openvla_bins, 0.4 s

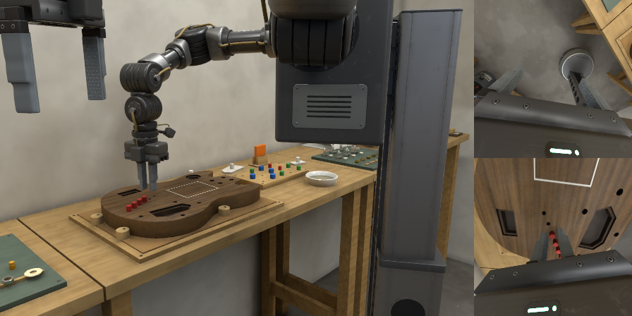R -239 74 1119, 1 97 24, 90 10 -43, 21. L -187 -69 454, 1 97 24, 23 -24 94, 110. Base. Camera 443, -1 -97 -24

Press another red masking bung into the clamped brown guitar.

179 109 181 128 128 128 68 128 128 128 128 128 128 255 128 128 128
